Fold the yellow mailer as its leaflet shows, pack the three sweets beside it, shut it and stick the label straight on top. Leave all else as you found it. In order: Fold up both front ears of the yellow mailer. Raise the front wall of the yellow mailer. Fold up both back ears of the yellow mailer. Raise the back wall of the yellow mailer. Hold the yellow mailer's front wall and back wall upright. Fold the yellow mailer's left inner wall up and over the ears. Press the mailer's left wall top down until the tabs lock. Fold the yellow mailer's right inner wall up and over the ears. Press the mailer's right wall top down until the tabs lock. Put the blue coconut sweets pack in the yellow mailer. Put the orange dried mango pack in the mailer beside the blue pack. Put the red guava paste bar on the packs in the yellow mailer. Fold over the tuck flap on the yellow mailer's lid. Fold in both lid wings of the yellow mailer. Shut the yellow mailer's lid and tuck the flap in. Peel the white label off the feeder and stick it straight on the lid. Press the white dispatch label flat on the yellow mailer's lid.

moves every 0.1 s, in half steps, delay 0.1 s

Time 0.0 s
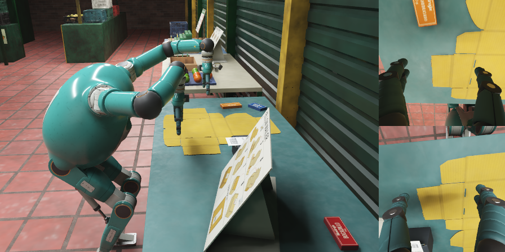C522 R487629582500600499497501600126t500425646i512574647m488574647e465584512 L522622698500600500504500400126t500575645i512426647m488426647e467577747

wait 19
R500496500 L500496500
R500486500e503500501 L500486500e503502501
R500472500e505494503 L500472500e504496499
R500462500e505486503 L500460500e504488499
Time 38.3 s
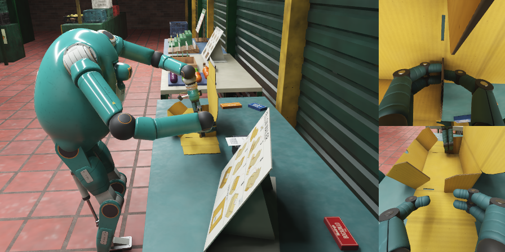C522 R507641590493548587600498509040t500471630i512528631m488528631e442605514 L510649666522598501493501600000t500509628i512494632m488494629e453588725

hold
hold
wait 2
R503502501
hold
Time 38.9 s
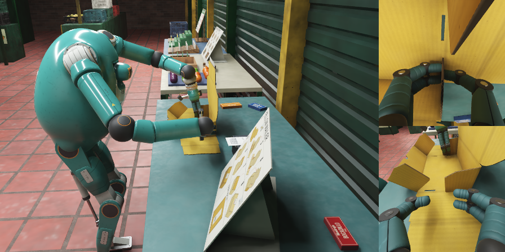C522 R507642590492547588600500509040t500471630i512528631m488528631e442605514 L510649666522598501493501600000t500509628i512494632m488494629e453588725

hold
hold
Rt500498501i500503501m500502501
Rt500483508i500518509m500517509
Rt500457509i500545511m500545510
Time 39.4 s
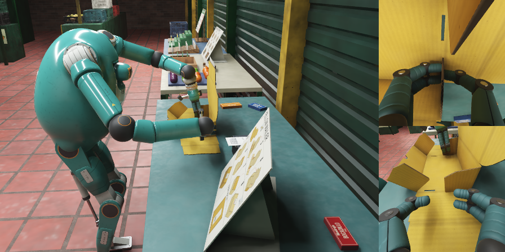C522 R507642590492547588600500509049t500466633i512533634m488533634e442605514 L510649666522598501493501600000t500509628i512494632m488494629e453588725

Rt500438497i500562499m500562499
Rt500449490i500552490m500552490
Rt500468486
Ri500514492m500514492
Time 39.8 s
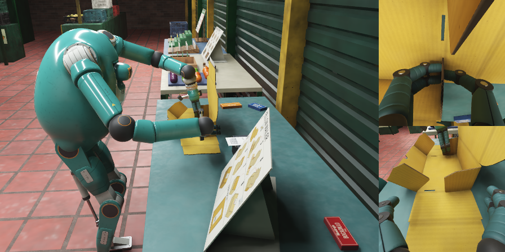C522 R507642590492547588600500509126t500407632i512593634m488593635e442605514 L510649666522598501493501600000t500509628i512494632m488494629e453588725

hold
hold
R498520521507502496500m500501499
R497540543513504494500
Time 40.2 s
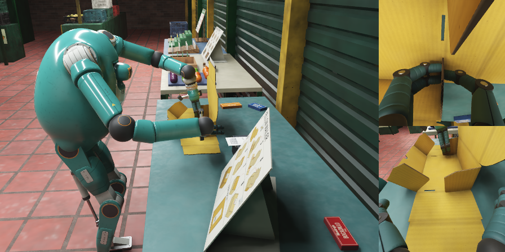C522 R507643592493545589600499508126t500398626i512603629m488602629e442606515 L510649666522598501493501600000t500509628i512494632m488494629e453588725

R495546550513504496500
R498536547511504496500
R498528542508504498500
R498518540
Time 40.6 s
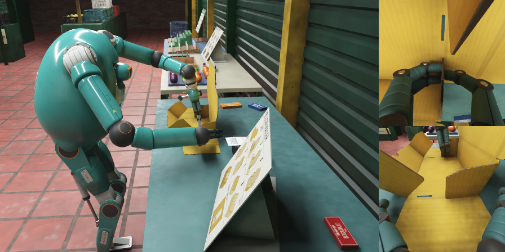C522 R507650601497538592600496506126t500398626i512603629m488603628e440613520 L510649666522598501493501600000t500509628i512494632m488494629e453588725

R497510539
R498506534t500504504i500495503m500495503
R500502521t500501500i500486508m500486508
Ri500500499m500487508
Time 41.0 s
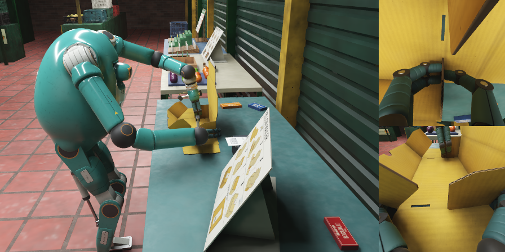C522 R506652608497538593600495505126t500398625i512599631m488597632e440616525 L510649666522598501493500600000t500509628i512494632m488494629e453588725

R502498506t500501501i500501499m500501499
R501498504501500502500t500509508i500497503m500499502
Rt500519513i500487509m500489507
R503496501501500504500t500527515i500480512m500480511
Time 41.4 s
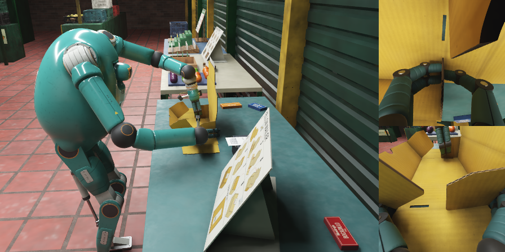C522 R506652608497537593600496505126t500401628i512597632m488594635e441616525 L510649666522598501493500600000t500509628i512494632m488494629e453588726

R503496501499500504500
R503496503t500525513i500478510m500478509
Rt500523511i500479509m500478508
R499500504t500524512i500479509m500476509
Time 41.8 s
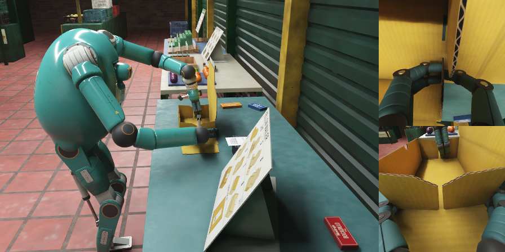C522 R507651607496538593600498505126t500408633i512589637m488587638e441615525 L510649666522598501493500600000t500509628i512494632m488494629e453588726

Ri500481508
hold
R499500504500500500500 Lt500488492i500511492m500511494
Lt500496498i500504498m500504499
Lt500501500i500499500m500499500
Lt500502500i500498500m500498500
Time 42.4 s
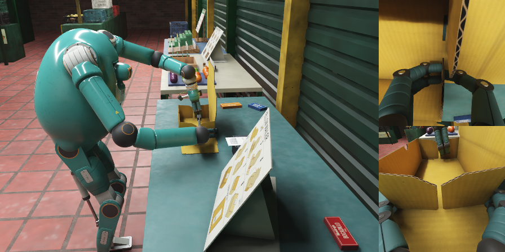C522 R507651607496537593600498505126t500407633i512588637m488586638e441615525 L510649666522598501493500600000t500510628i512494632m488494629e453588726

Lt500503501i500496500m500496501
Lt500504500i500495500m500495500
Rt500525511i500483507m500476509 Lt500508501i500491500m500492501
Lt500508501i500493499m500493501
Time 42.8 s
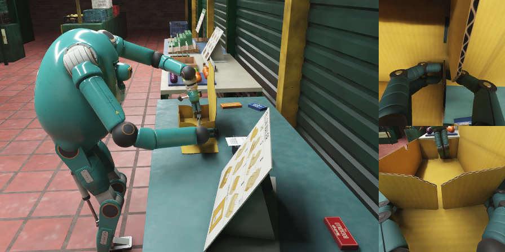C522 R507651608496537593600498505126t500407633i512587637m488586638e441615525 L510650666521598501493500600010t500515628i512488632m488489630e453588725

Lt500505501
Lt500500501
L500494500t500501500i500496500m500496500
L503462501499500503500t500509501i500488500m500488500
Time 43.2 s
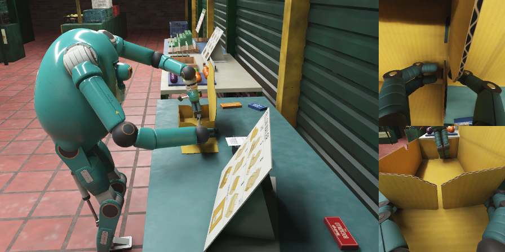C522 R507651608496537593600498505126t500408633i512587637m488586638e441615525 L510650666521598501493500600020t500520630i512483631m488483630e453588725

Rt500524511m500475509 L504428505495502504500i500489500
L503414510495502504500
L501416516494502506500t500503500
L491434538493502511500
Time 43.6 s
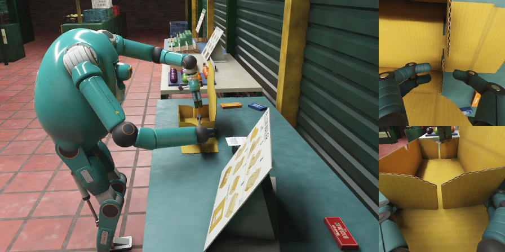C522 R507651608496537593600498505126t500408633i512587637m488586638e441615525 L510635667519598498494503600039t500528630i512473631m488473631e454582728

Rt500523511i500484508m500474510 L482456564492502513500t500500499
L474488586492502515500
L472514599492502515500
L477544595493500513500e447500552
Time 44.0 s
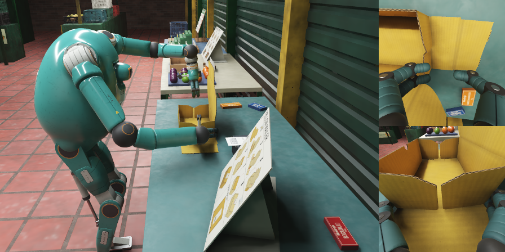C522 R507651608496537593600498505126t500407633i512587637m488586638e441615525 L505629684508599491495510599040t500529629i512472631m488472631e446576740

L483568587495500510500
L487582579
L492582568497500503500
Rt500523511i500485507m500473510 L495572544
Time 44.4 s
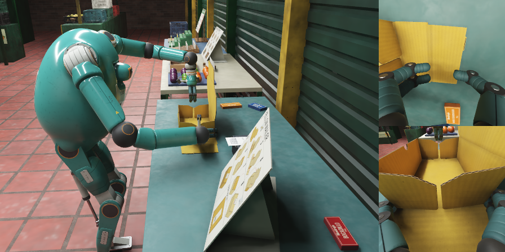C522 R507651608496537593600498505126t500407633i512587637m488586638e441615525 L502643700503599488495512599040t500529629i512472631m488472631e438578746

L498558520498500501500
L501538504
L500524500
hold
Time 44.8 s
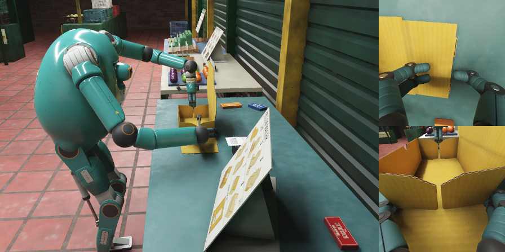C522 R507651608496537593600498505126t500407633i512587637m488585639e441615525 L502654704502599487495514599040t500529629i512472631m488472631e435583747

hold
L499504498498500501500
Lt500501501
Rt500522511m500472510
Lt500501502
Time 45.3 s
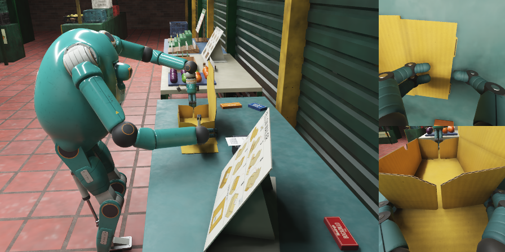C522 R507651608496537593600498505126t500407633i512587637m488585639e441615525 L502654704503599486495514599039t500528628i512472631m488472631e435584747

L498504492
L498502486498500501500
L498502482496500499500t500501502
Ri500487506m500472510 L499504484496500499500
L498504482494500500500
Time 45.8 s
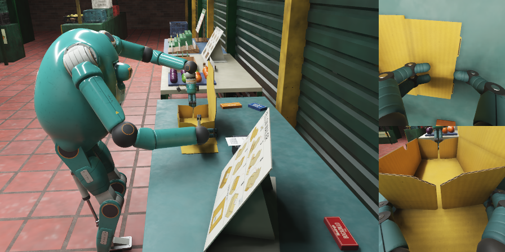C522 R507651608497537593600498505126t500406632i512587638m488585639e441615525 L502653702503599485494515599041t500531630i512472631m488472631e435584746

L498504480
L498504482494500502500t500497501
L499504484492500500500t500495500
L500502485t500493500
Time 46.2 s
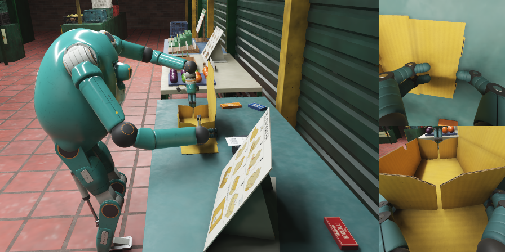C522 R507651607497538593600498505126t500406632i512586638m488585639e441615525 L502653701503599484494516599045t500534630i512472631m488472631e435584746

L498500488494502500500t500492499
L498496488494502500500t500490499
L498494488t500489498
Lt500489497
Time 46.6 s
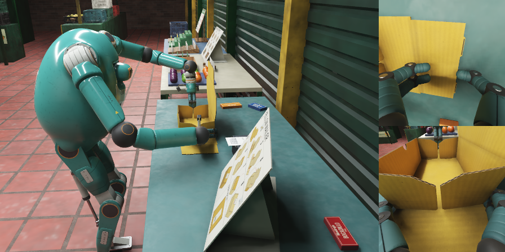C522 R507651607497538593600498505126t500406632i512586638m488585639e441615524 L501653700503598482494519598045t500534632i512472631m488472631e435584747

Ri500488506m500471510 Lt500488496
Lt500488496
Lt500487495
L502496487t500487495
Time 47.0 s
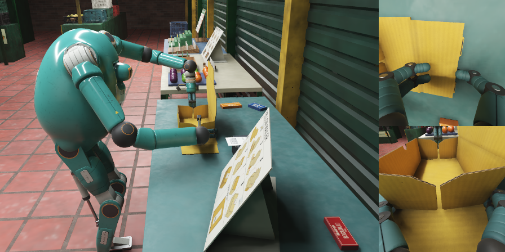C522 R507651607496538593600498505126t500406632i512587638m488585639e441615524 L501652700503598481494519598043t500533632i512472631m488472631e434584747

Ri500489505 L502484485496500499500t500487494
L500472481494502500500t500487494
L501460475496502501500t500487494
L502454466500502500500t500487495
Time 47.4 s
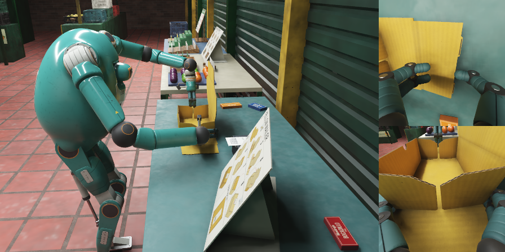C522 R507651606496538593600498505126t500406632i512586637m488585639e441615524 L501648700503598480494520598041t500530630i512472631m488472631e435582747

L503456457502502499500
L502466453
L502478453501500502500
Ri500490505m500470510 L502486460501500502500t500496502
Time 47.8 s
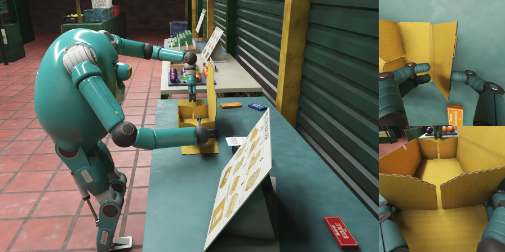C522 R507651606497538593600498505126t500406632i512586637m488585639e441615524 L502639693503598482494518598032t500521624i512472631m488472631e439579745

L500494473t500500504
Lt500504505
L498506520494500500500t500506506
L496514549483500499500t500508506e461496531
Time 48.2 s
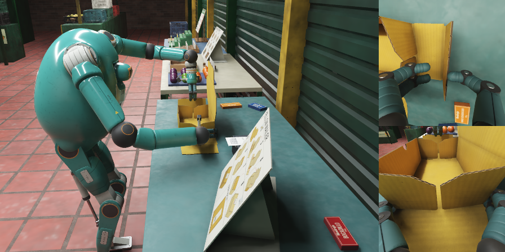C522 R507651607497538593600498505126t500406632i512587637m488585639e441615524 L502636689503598482495518598030t500519625i512472631m488472631e439579745

L495530564472500498500t500508506
L495544564464500499500t500507504
L497554551461500497500t500505502
Rm500469510 L499554538465500496500t500502499
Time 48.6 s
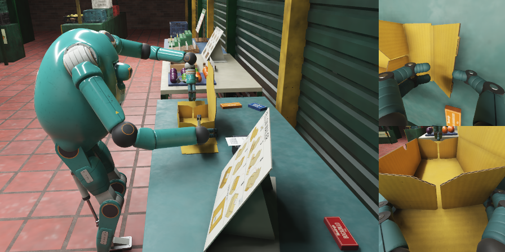C522 R507651608496538593600498505126t500406632i512586638m488585639e441615525 L501643702503592462495538592040t500529631i512472631m488472631e429583751

L500538519479500498500t500500498
L500514506t500499498
hold
Ri500491504
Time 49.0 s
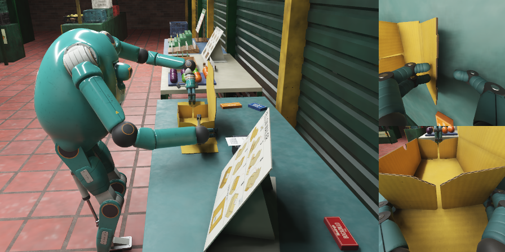C522 R507651608496538593600498505126t500406632i512586638m488584639e441615525 L501649705505586450496550586040t500529630i512472631m488472631e426586751

L499502496500500500500
L497502476495500497500
L495498456492500494500
L496486447492500494500
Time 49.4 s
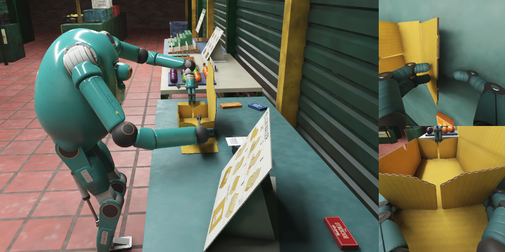C522 R507651608496538593600498505126t500406632i512586637m488584639e441615525 L501649702506585448496552585040t500529629i512472631m488472631e426588751

L499472450
Ri500492504m500468510 L504448451
L504432451
L502428447e523470499
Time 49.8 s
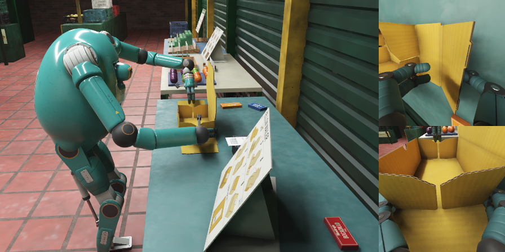C522 R507651608496538593600498505126t500406632i512586637m488584639e441615525 L501641691508584446497554584040t500530629i512472631m488472631e428585751

L502432441t500499500
L504442432
L505450423500500500500t500498500
L506466419504500501500
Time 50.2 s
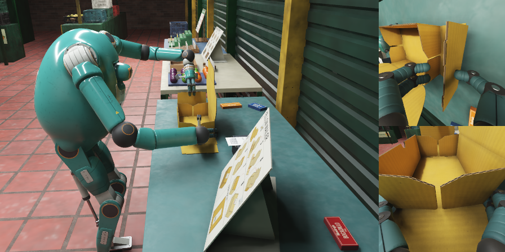C522 R507651608496537593600498505126t500406632i512587637m488584639e441615525 L502627678508584446497554584041t500530630i512472631m488472631e434581748

L505480421509500501500
L504492438511500501500t500498500
L502498453511500501500
L503502461509500501500
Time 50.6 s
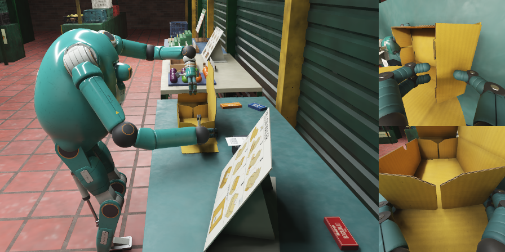C522 R507651608496537593600498505126t500406632i512587637m488584639e441615525 L503623664508587451497549587040t500529629i512472631m488472631e442581742

L502504466508500500500
Ri500493503m500467510 L501504477
L500498492498500501500
L492484530481500500500t500501500
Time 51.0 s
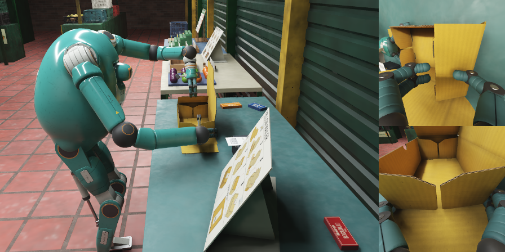C522 R507651608496538593600498505126t500406632i512586637m488584639e441615525 L503624657507590456497544590039t500528629i512472631m488472631e447581737

L486468569464500499500
L478466599459502496500
L478472610463502497500
L479488615472502498500e416492553
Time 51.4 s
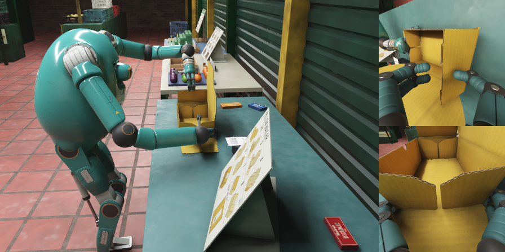C522 R507651608496538593600498505126t500406632i512586637m488584639e441615525 L500618669508579439498561579040t500529629i512472631m488472631e435582748

L482504617481502500500
L484520616487500500500
L486536609491500499500
L491556585
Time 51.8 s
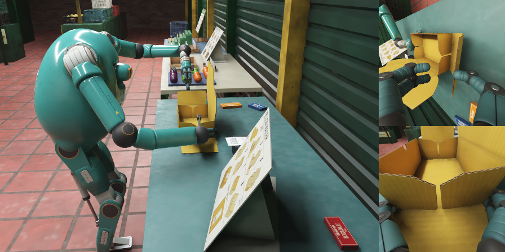C522 R507651608496538593600498505126t500406632i512586637m488584639e441615525 L496619697509568427499574568040t500529629i512472631m488472631e417581757

L496572554
Ri500494503m500466510 L500584519
L501582496e505534484
L501552489e505518490
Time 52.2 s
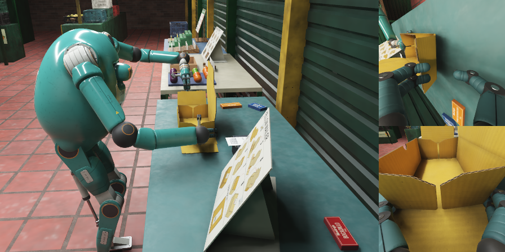C522 R507651608496538593600498505126t500406632i512586637m488584639e441615525 L495632707509567426500574567040t500529629i512472631m488472631e415587756

L501516496
hold
hold
L503496461
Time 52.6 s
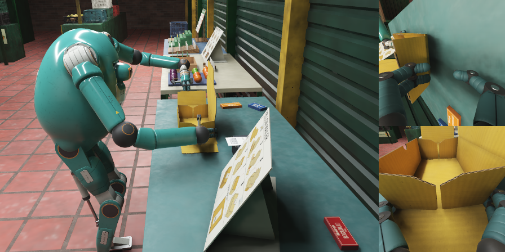C522 R507651608496538593600498505126t500406632i512586637m488584639e441615525 L495639705509567426500574567040t500529629i512472631m488472631e416589755

L505492423
L506490406
L505490408
L504490413
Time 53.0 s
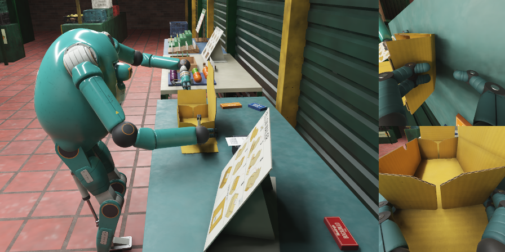C522 R507651608496538593600498505126t500406632i512586637m488584639e441615525 L496637690508567426500574567040t500529629i512472631m488472630e420592752

L504492417
L505496427e528506483
Ri500495503m500465511 L505498434
L504500440
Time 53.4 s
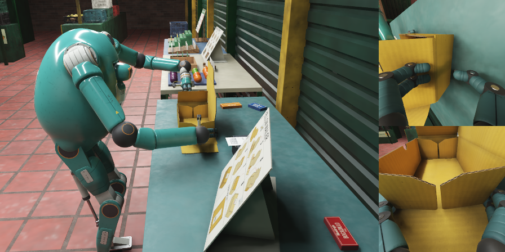C522 R507651608496538593600498505126t500406632i512586637m488584639e441615525 L497636673509567426500574567040t500529629i512472630m488472630e425593748

L504502444503500501500
L502506460515500502500
L500512479530498503500
L500514492539498503500t500497499i500500502m500502500
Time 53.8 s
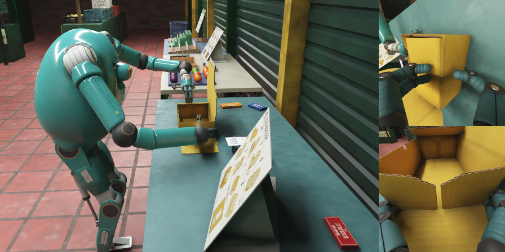C522 R507651607496538593600498505126t500406632i512587637m488584639e441615525 L498636664508572431499569572039t500529629i512473629m488473630e432592745

L499516496538498501500t500496499i500502501
L499516496538498501500
L498516501540496500500i500503500m500502499
L499516503539496498500
